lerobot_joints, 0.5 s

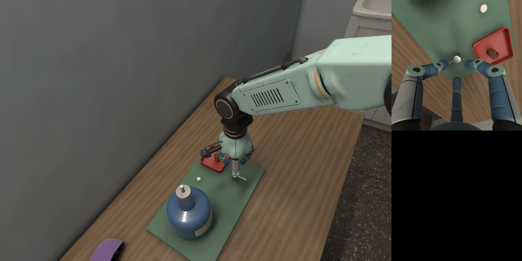R joints 28 31 89 6 51 47, 463 -258 90, 0 0 -100, 19 -98 0, 36, tips 0 -26 147, 22 13 146, -22 13 146. Torso joints 224. Camera 397 159 706, 26 -63 -73, -96 -26 -12
{"j1.pos": 28.4, "j2.pos": 31.1, "j3.pos": 89.4, "j4.pos": 6.3, "j5.pos": 50.9, "j6.pos": 47.1, "grip.pos": 25, "thumb_x.pos": 0.0, "thumb_y.pos": -26.2, "thumb_z.pos": 146.7, "index_x.pos": 22.2, "index_y.pos": 12.7, "index_z.pos": 146.3, "middle_x.pos": -22.4, "middle_y.pos": 13.2, "middle_z.pos": 146.3, "t1.pos": 224.1}

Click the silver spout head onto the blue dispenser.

{"j1.pos": 28.4, "j2.pos": 33.4, "j3.pos": 90.4, "j4.pos": 6.8, "j5.pos": 47.2, "j6.pos": 42.0, "grip.pos": 26, "thumb_x.pos": 0.0, "thumb_y.pos": -26.3, "thumb_z.pos": 146.8, "index_x.pos": 22.8, "index_y.pos": 12.9, "index_z.pos": 146.5, "middle_x.pos": -22.6, "middle_y.pos": 13.4, "middle_z.pos": 146.4, "t1.pos": 224.1}
